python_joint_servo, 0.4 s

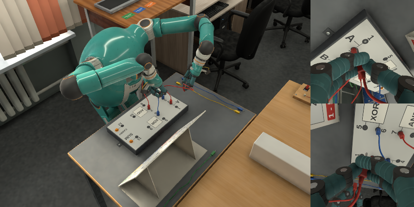R joints 136 82 -91 121 -57 73 62, 405 -142 234, 8 28 -96, -100 -2 -9, 0, tips 0 -9 144, 12 0 143, -12 12 147. L joints 107 58 -70 98 -59 80 12, 449 44 155, -22 -39 -89, 65 -74 16, 0, tips 0 9 145, 12 1 143, -12 -12 147. Torso joints 433. Base. Camera 951 -895 1109, -43 56 -71, 82 56 -5
right.servo_j([2.376, 1.439, -1.592, 2.106, -1.003, 1.269, 1.086])
right.gripper.move(0.000)
right.move_thumb(0.000, -0.009, 0.144)
right.move_index(0.012, 0.000, 0.143)
right.move_middle(-0.012, 0.012, 0.147)
left.servo_j([1.862, 1.006, -1.214, 1.707, -1.038, 1.390, 0.217])
left.gripper.move(0.000)
left.move_thumb(0.000, 0.009, 0.145)
left.move_index(0.012, 0.001, 0.143)
left.move_middle(-0.012, -0.012, 0.147)
torso.move(0.433)
base.move(0.000, 0.000, 0.000)

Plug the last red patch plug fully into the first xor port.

right.servo_j([2.149, 1.549, -1.644, 2.169, -1.010, 0.982, 0.664])
right.move_thumb(0.000, -0.001, 0.140)
right.move_index(0.012, -0.002, 0.142)
right.move_middle(-0.012, -0.003, 0.140)
left.servo_j([1.795, 1.019, -1.214, 1.824, -1.073, 1.190, 0.395])
left.move_thumb(0.000, 0.000, 0.141)
left.move_index(0.012, 0.002, 0.142)
left.move_middle(-0.012, 0.006, 0.139)
